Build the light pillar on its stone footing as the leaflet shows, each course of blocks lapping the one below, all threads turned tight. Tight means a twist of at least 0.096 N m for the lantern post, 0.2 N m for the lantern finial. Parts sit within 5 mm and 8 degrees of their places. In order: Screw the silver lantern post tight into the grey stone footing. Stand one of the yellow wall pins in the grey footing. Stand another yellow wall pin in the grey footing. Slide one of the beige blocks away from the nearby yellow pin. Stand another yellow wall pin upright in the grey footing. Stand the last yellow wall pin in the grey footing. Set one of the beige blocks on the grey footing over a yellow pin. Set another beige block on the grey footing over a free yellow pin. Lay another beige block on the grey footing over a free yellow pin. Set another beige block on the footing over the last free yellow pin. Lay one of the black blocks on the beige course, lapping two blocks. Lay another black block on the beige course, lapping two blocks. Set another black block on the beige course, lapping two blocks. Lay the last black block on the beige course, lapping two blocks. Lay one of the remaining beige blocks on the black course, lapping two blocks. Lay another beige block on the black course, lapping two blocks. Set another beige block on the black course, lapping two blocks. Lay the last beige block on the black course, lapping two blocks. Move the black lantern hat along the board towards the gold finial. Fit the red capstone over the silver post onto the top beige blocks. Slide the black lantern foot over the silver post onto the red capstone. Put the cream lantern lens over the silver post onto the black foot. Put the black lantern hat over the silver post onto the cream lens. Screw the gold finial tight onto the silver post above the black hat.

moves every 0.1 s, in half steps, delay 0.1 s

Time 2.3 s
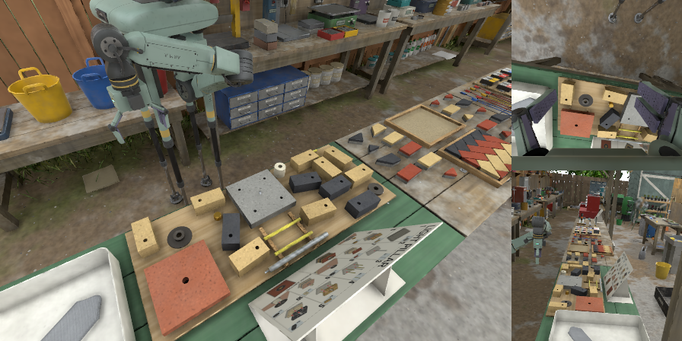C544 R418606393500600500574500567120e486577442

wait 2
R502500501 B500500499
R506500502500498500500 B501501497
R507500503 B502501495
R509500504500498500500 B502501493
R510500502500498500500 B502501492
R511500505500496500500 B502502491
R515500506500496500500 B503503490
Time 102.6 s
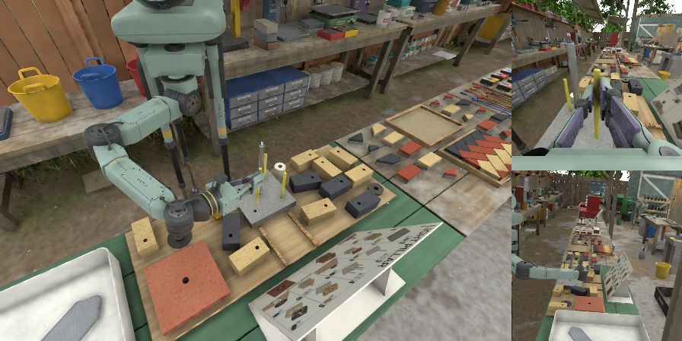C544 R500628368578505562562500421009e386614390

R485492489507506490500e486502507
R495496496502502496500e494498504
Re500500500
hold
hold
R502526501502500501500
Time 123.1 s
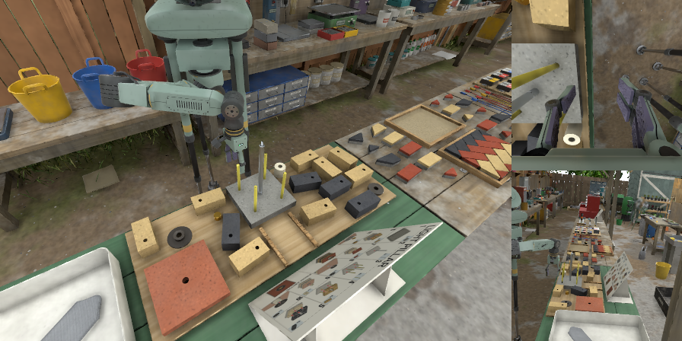C544 R487655416500600500448500585070e400588426

B480544501
B481544501
B481544500
B481544500
B481544500
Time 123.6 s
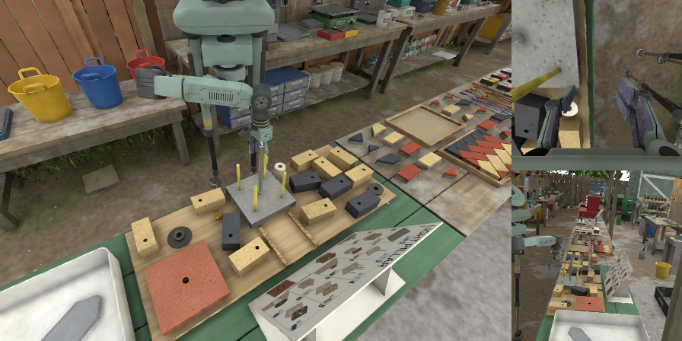C544 R507655428500600500447500585070e418588437

B482543501
B482541501
B483538501
B485534500
B486532500
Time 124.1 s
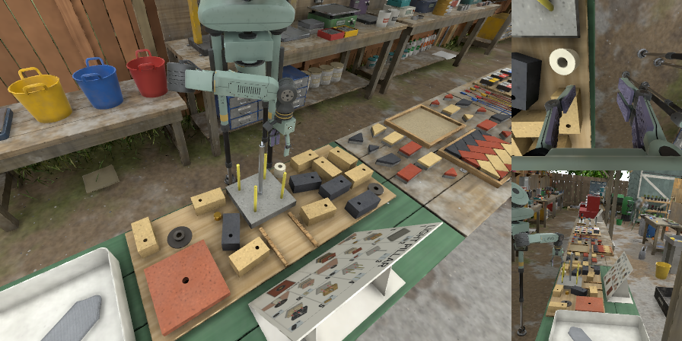C544 R529655440500600500447500585070e439588449

B488529500
B490525500
B491521500
B493516500
B494512500
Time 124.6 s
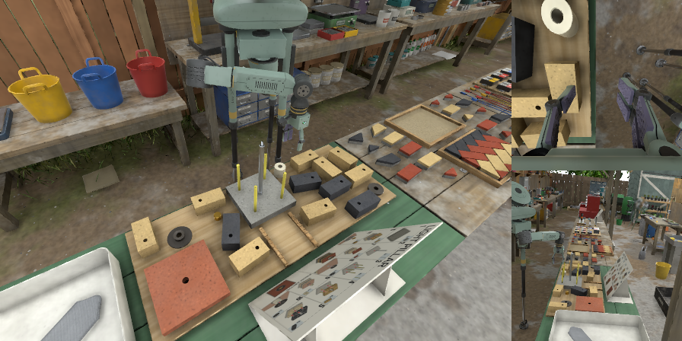C544 R542655448500600500447500585070e452588457

B497507500
hold
hold
hold
hold
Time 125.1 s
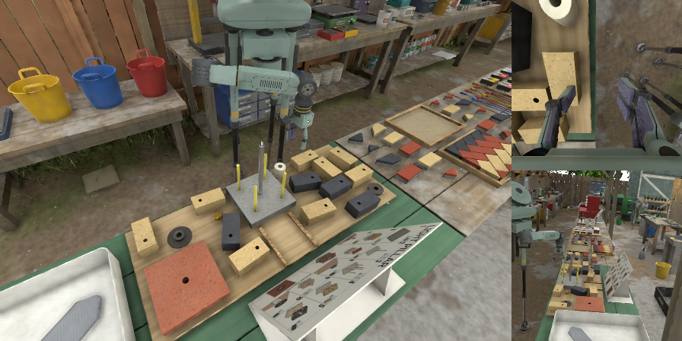C544 R545655449500600500447500585070e455588459

R502498496
R508492482
R518486462
R529484443
R533488432
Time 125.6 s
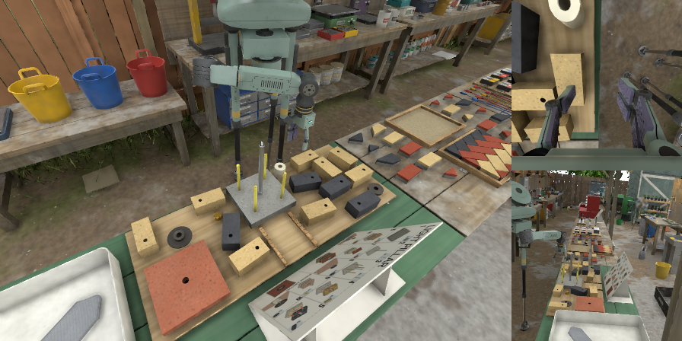C544 R547654446500600500447500585070e457588457

R527506446
R516522468
R508520486
R502508496498502499500
hold
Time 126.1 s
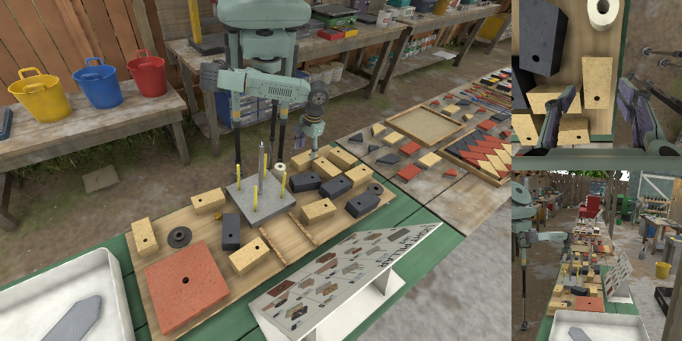C544 R553656434500600501447499585070e464589451

hold
hold
R499522502
R497546503
R497550501e502524490
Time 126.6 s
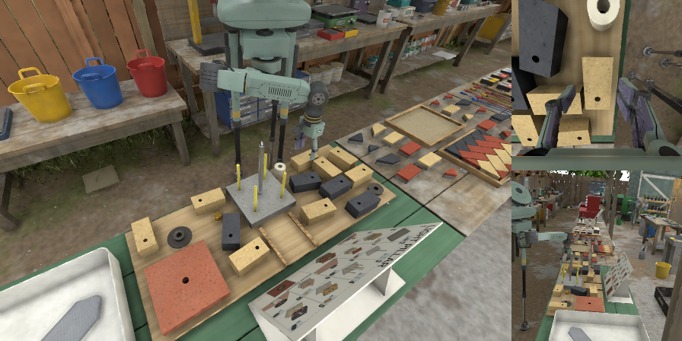C544 R552657434500600500448500585070e464589451

R498540499499502502460e502522490
R500520500499500502460e500512494
R501506503500500500460e501504498
R500500500500500500460e500498500
R500500500500500500460
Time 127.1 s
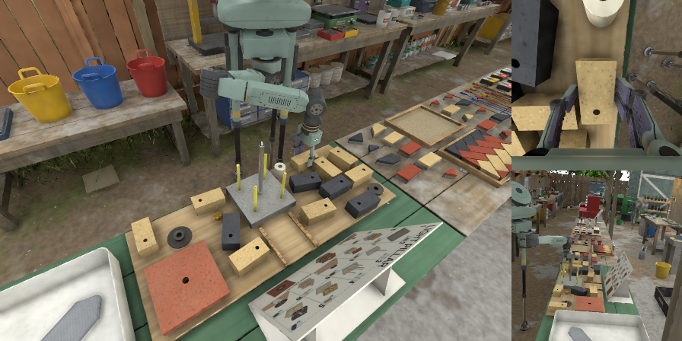C544 R552666434499600500448500586058e464593449

R500500500500500500490
R500500500500500500490
R500500500500500500490
R500496500
R500474500
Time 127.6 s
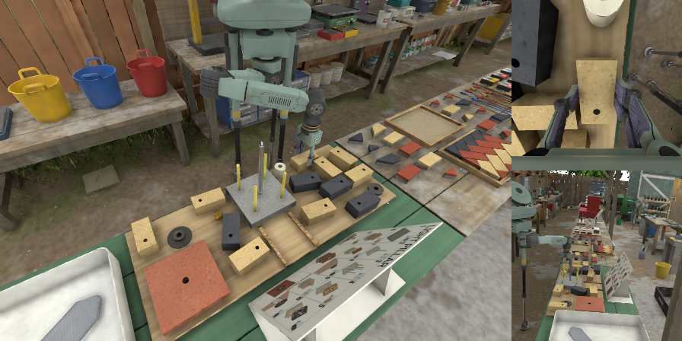C544 R552666434499600500448500585054e464593449

R498444499
R490422498
R476410494e476492520
R448414485e457518525
R421418477e441514542
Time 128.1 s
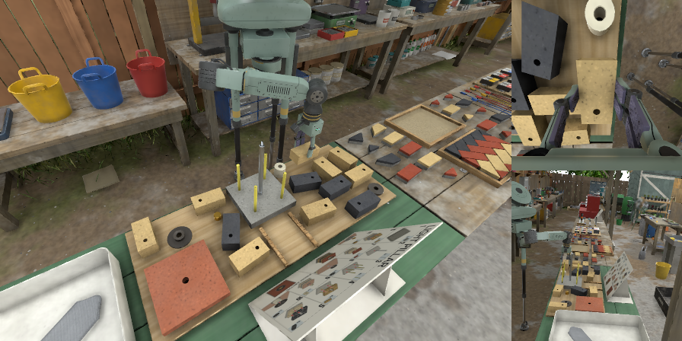C544 R550652434499600499448500585054e462589453

R404426475
R402428474
R400428469e451478564
R399430466e460480559
R401434456
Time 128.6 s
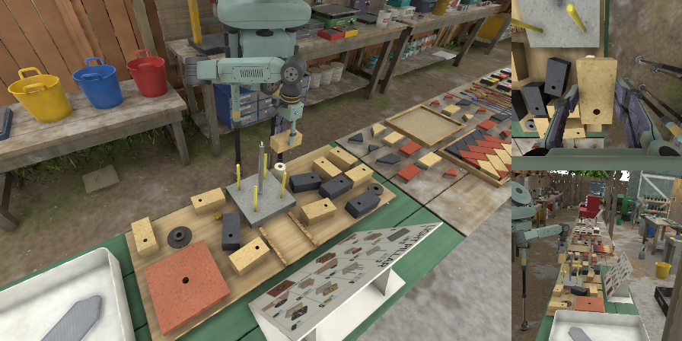C544 R526632427500600500448500585054e447589467

R407444443
R425468425
R447492415
R471510420
R489518439
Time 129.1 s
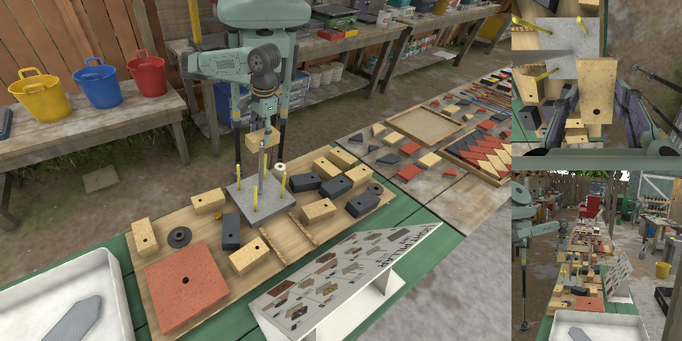C544 R505621411500600500448500585054e444588471

R499512467
R500502489
hold
hold
hold
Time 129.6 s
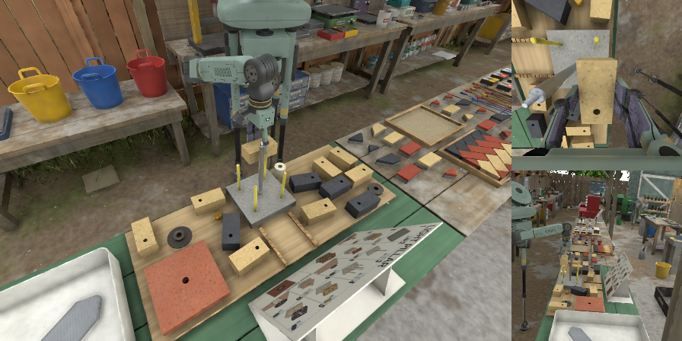C544 R503624402499600500448500585054e446589467

R500498500500498500500
R500500500
R501508498
R500518500
R500534500
R500546500
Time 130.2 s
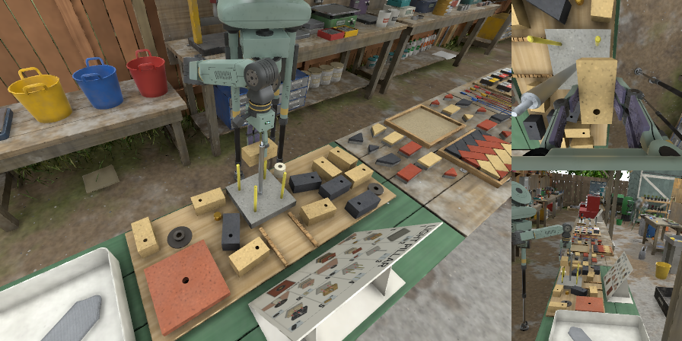C544 R503629402499600500447500585054e445592467

R500558500
R500568500e485542500
R501574503
R501574503
R500566500
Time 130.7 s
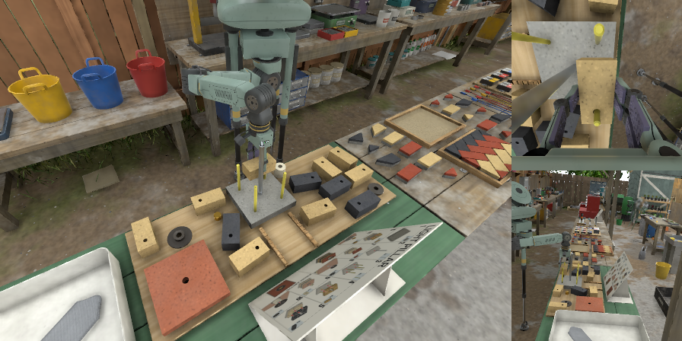C544 R503648402499600500447500585054e442601467

R500556500
R500540500
R499524502
R501508503
hold
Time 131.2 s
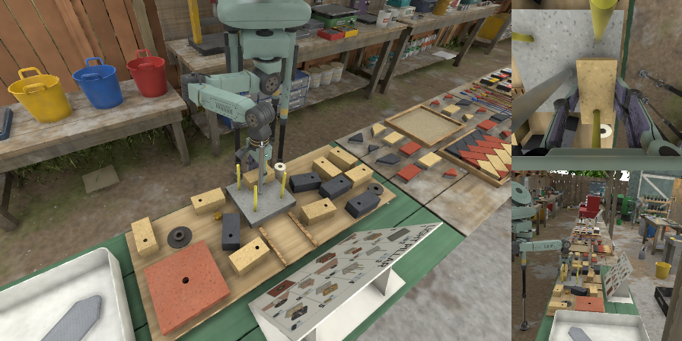C544 R503658402499600500447500585054e441606467

R500498500
hold
R500502500500500500510
R500502500500500500507
hold
hold
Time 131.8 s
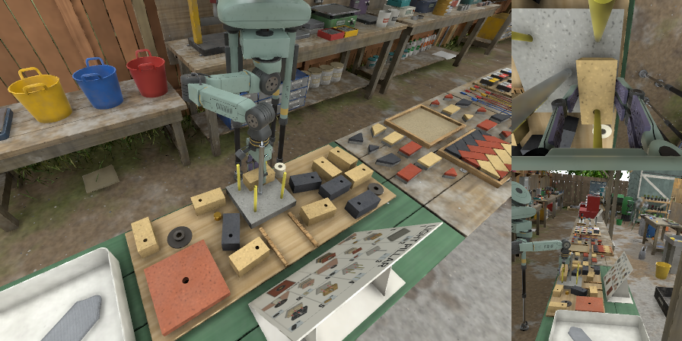C544 R503658402499600500447500585061e441606467

R500494500
R500472500
R503450503500498500509
R522448525501480498500
R547456548500460500500
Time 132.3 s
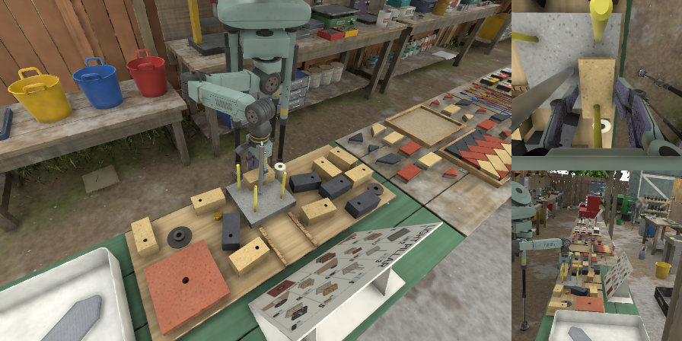C544 R504653403499600500447500585061e442604467

R573480563500442500500
R596496565500430500500e522510468
R613504552501424498500
R620504533503422499500
R623504517502424501500
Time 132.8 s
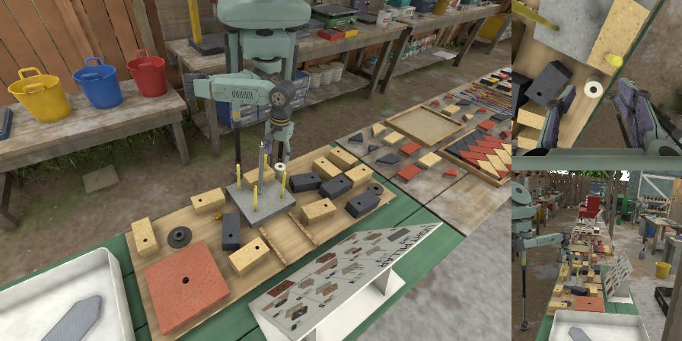C544 R524648417500600499411501546070e447603461

R626504510500424500500
R623504506501428498500
R626504505501428498500
R621510501501430498500e605516442
R612516502498436499500e598522452
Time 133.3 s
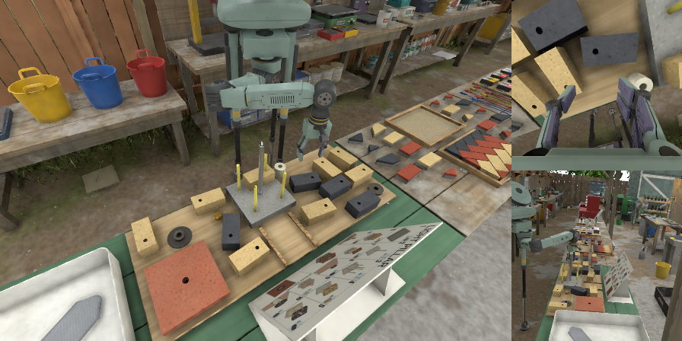C544 R560649420500600500404500473070e477604439

R580530501498454499500e569520470
R548538501499472497500
R518528499
R504510500501498498500
R500502500500500500500
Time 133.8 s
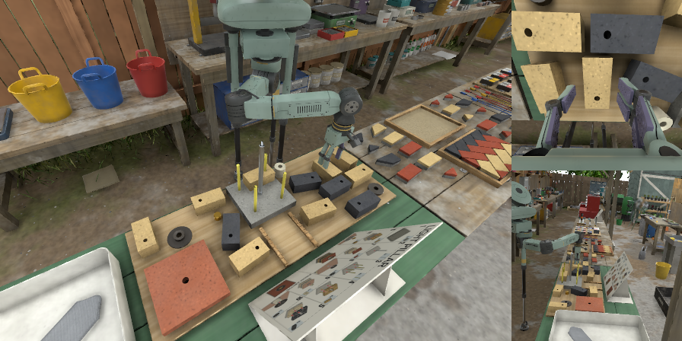C544 R575655420500600500416500446070e487608435

hold
hold
hold
hold
R498524499
R496546498
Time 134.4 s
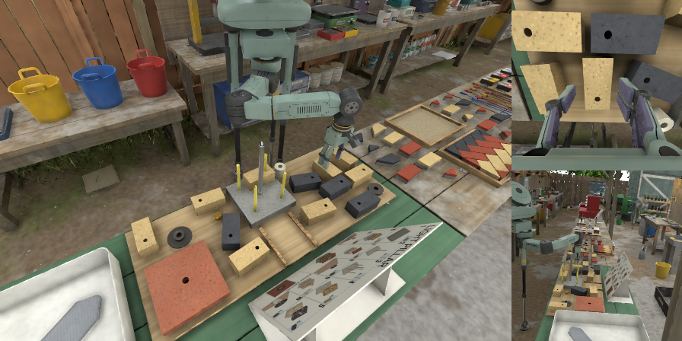C544 R575657420500600500416500445070e487609435

R496552498500502500500
R498538499500502500460
R500520500498500499460
R500508500500500500460
R500500500500500500460
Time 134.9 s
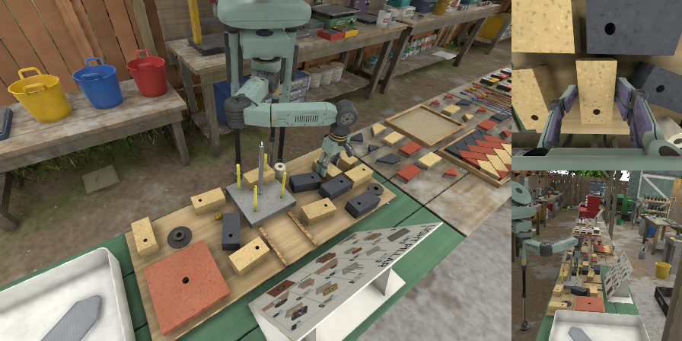C544 R575666420500600500416500446057e486613435

R500500500500500500460
R500500500500500500490
R500500500500500500490
R500500500500500500490
R500494500
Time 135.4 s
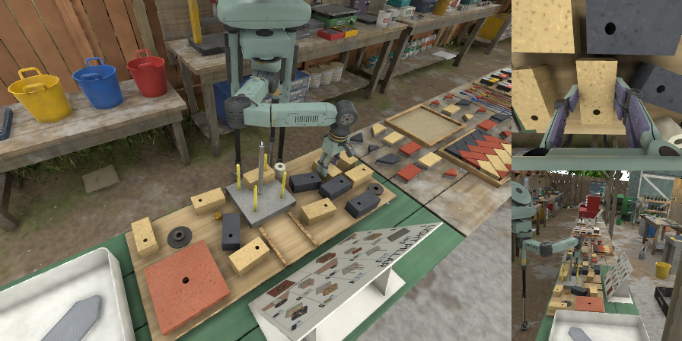C544 R575666420500600500416500446054e486613435

R498472499
R498442499500498500500
R490420493500484500500
R481412490500464500500e491448511
R465424481500438500500e475450518
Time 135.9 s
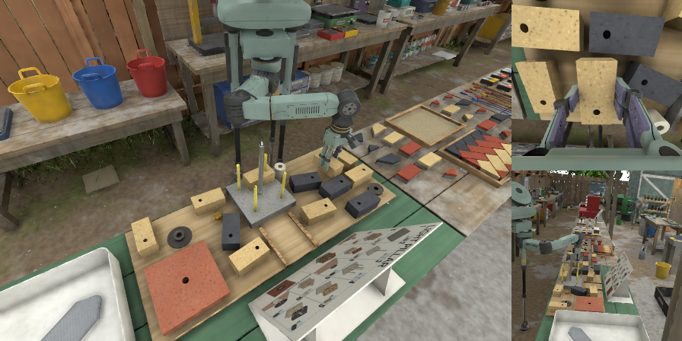C544 R573654419500600500421500439054e486608435

R454438474498416499500e467452523
R447450471500406500500e462466523
R445454470500406500500e465476520
R445456470499404502500e469472522
R447454471499404502500e473480519
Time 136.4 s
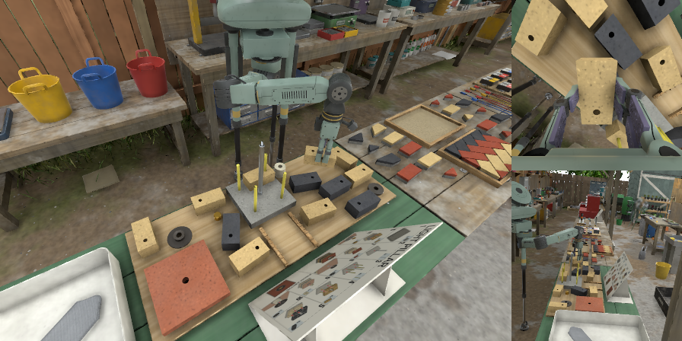C544 R559639411501600500495500400054e476596442

R445454470499402502500e473472523
R445454470500402500500e474480521
R445456470500404500500e478488517
R447458471500404500500e479482519
R446460469497402501500e482486516
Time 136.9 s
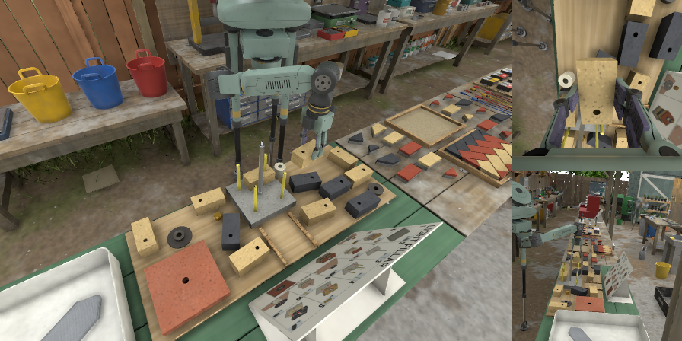C544 R546628404501600500569500427054e470593446

R445464470497404501500e482486516
R445470470500404500500e482486516
R442476469499404502500e483492515
R440490468499406502500e482492516
R440500466499408502500e481502514
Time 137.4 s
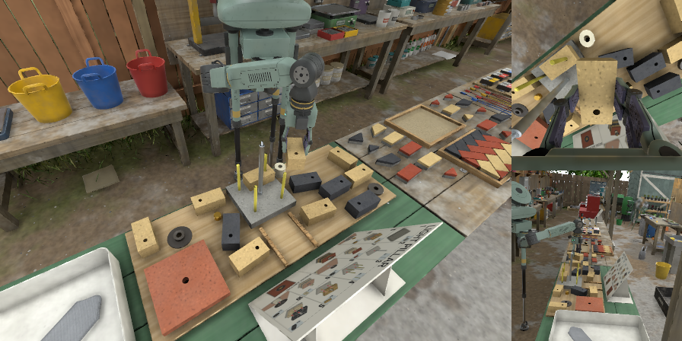C544 R529621395500600500599500515054e464589451

R448510469500428500500e482516506
R458516476500452500500e484522502
R475512487500474500500e490512502
R493500497
hold
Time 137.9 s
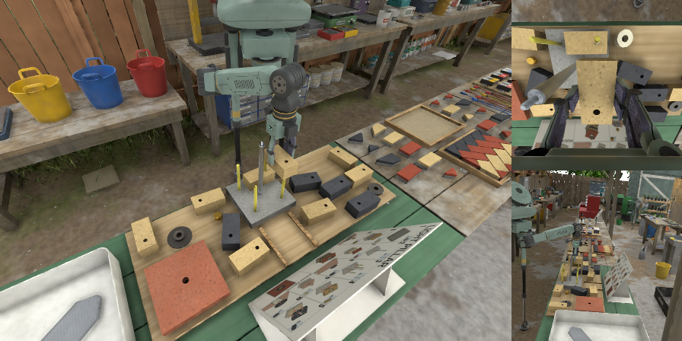C544 R520625390501600500585499552054e461593452

hold
hold
R501498503497500501500
R501500503
R501508503
R500518500
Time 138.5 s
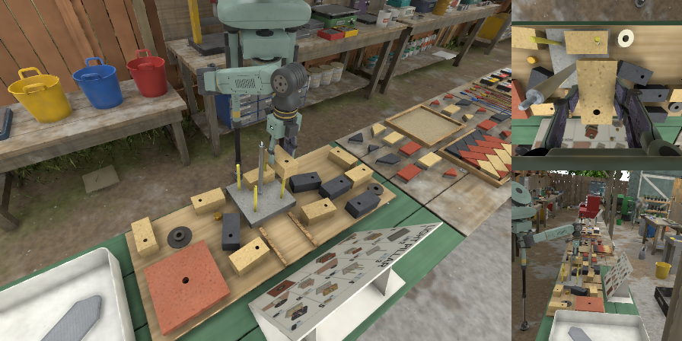C544 R520625390500600499585501552054e461593452

R500534500
R500548500
R499560502
R500568500
R500570500
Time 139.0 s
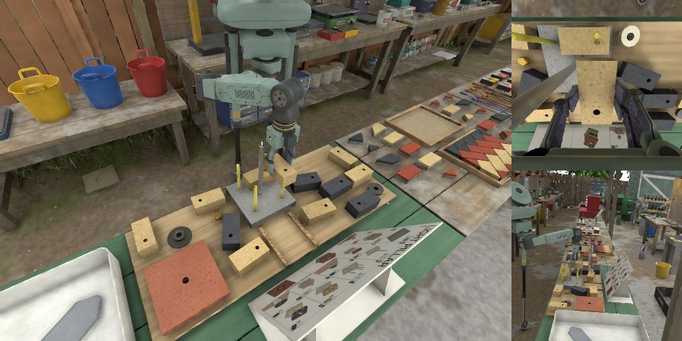C544 R521636390500600499585501552054e458598452

R500570500
R500566500
R500554500
R499538502
R499522502
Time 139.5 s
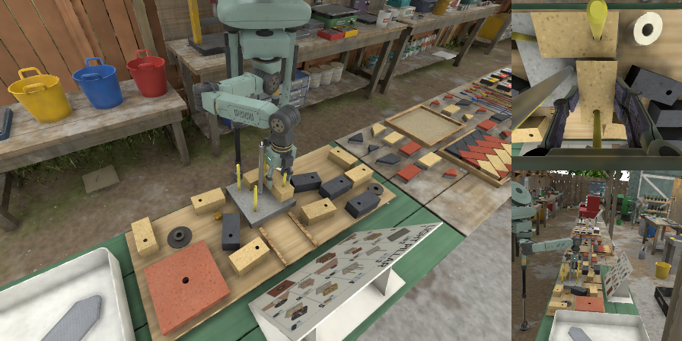C544 R521655390500600499585500552054e456608451

R500510500
R500500500
hold
hold
R500500500499500502510
R500500500500500500507
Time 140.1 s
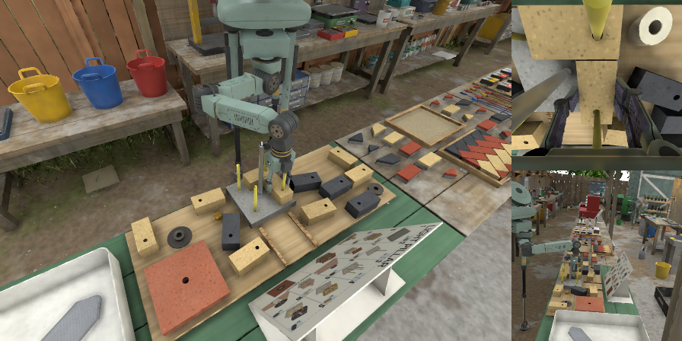C544 R520658390500600499585500552054e455610452

R500500500500500500500
hold
R500486500
R501458503
R520440515
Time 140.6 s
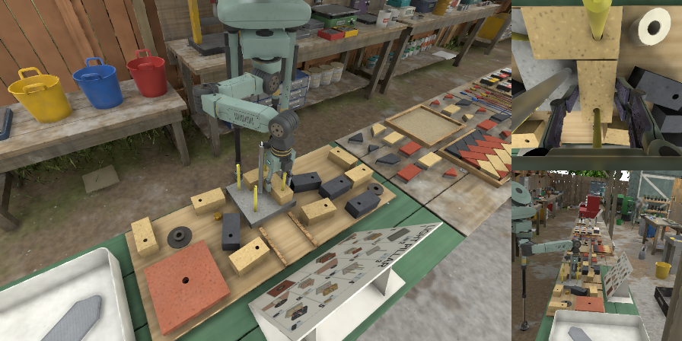C544 R521654390500600499585501552061e456607452

R552442535500502500500
R545438543500510500509
R498418536500526500500
R443408522502538501500
R412412513503542499500
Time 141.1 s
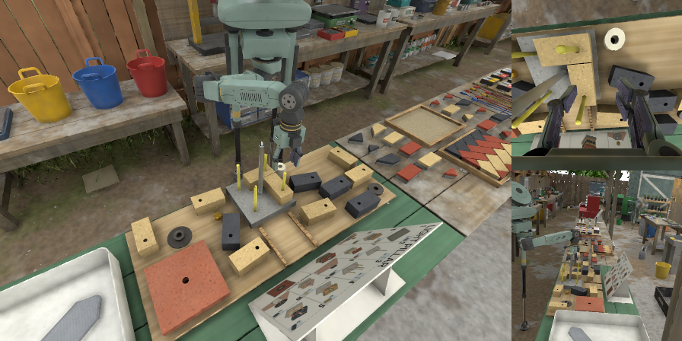C544 R523635398499600499593501538070e456597455

R392424509501542498500
R384438507500540500500
R380448508500540500500
R378454507502542501500
R376466502502548501500
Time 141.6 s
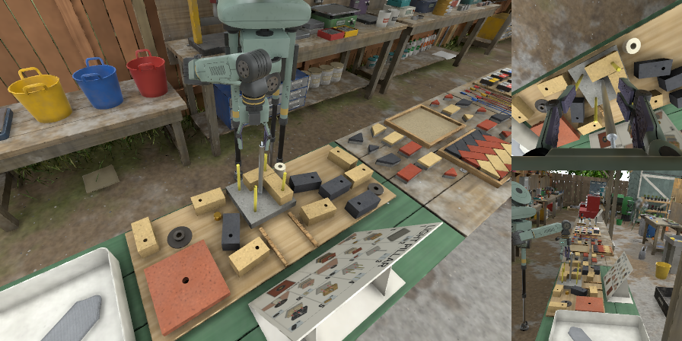C544 R496619400500600499600500504070e446591467

R373484492500556500500
R384518477500566500500
R402556461500576500500
R433586448499576502500
R457606438499574502500
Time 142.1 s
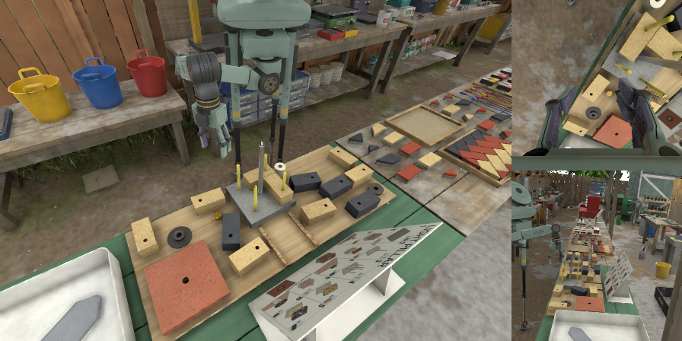C544 R465626393501600500581499442070e439593476

R476610438499566502500
R485612444499560502500
R490600457499546502500
R495584472498530499500
R500554485498512499500
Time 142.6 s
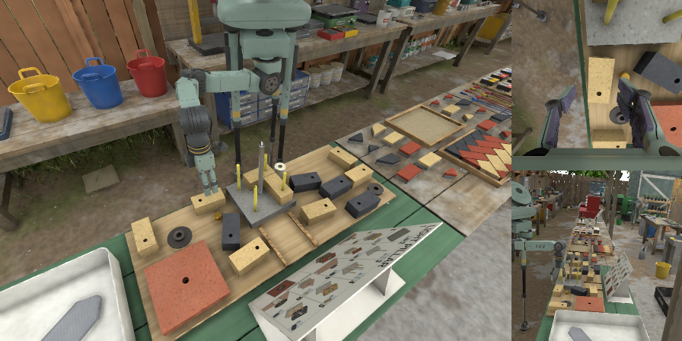C544 R460651381500600500547500412070e441602469

R500526494
R501506498499500502500
hold
hold
hold
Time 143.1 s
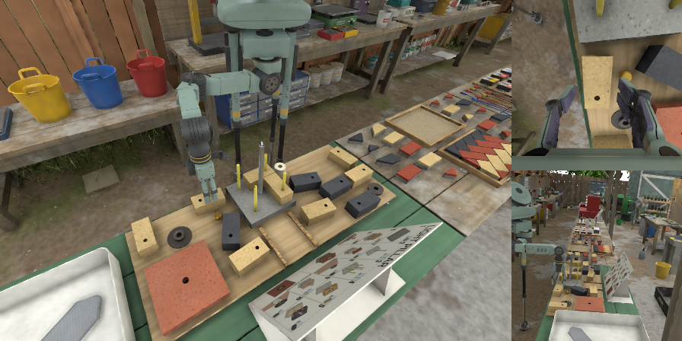C544 R460656380500600500544500410070e441606468

R503524499
R505546498
R504552500500502500500
R502540501500502500460
R500522500498500499460
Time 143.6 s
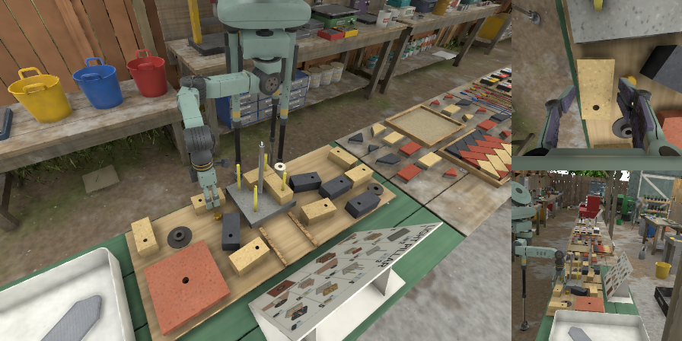C544 R460664380500600500543500410070e440609468

R500508500498500499460
R500500500500500500460
R500500500500500500460
R501500498500500500490
R501494498500500500490
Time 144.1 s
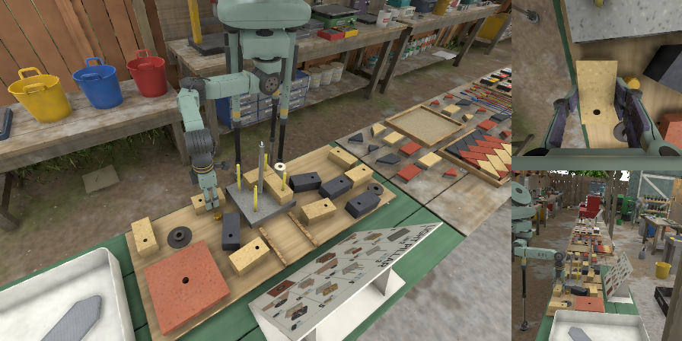C544 R460666380500600499544499410054e439611468

R501472498500500500490
R503442499
R509414499
R520402498500498500500
R541400489500496500500
